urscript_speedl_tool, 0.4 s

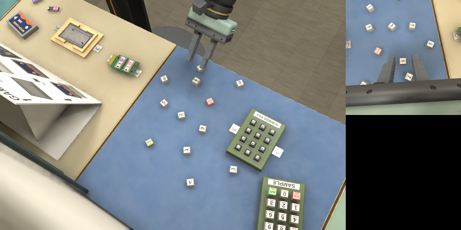R -16 733 488, -39 77 -51, -81 -2 58, 30. Base. Camera 822, -10 90 42, 99 11 0

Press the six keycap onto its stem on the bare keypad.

speedl(in_tool([-0.036, 0.006, 0.028, -0.02, -0.04, 0.10]), a=5)
rq_move(186)
set_base([0.000, 0.000, 0.000])
